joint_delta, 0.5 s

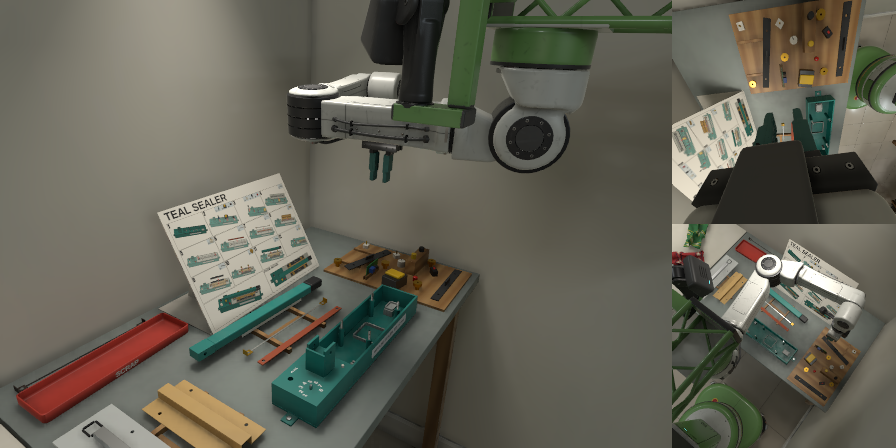R joints -16 89 86 99 -90 -95 3, 709 -259 302, 0 1 -100, -100 -7 0, 26. Torso joints 481. Base. Camera 208 762 617, 49 -79 -37, -84 -54 3

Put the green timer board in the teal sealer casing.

R490405599480607593560500 B500500500
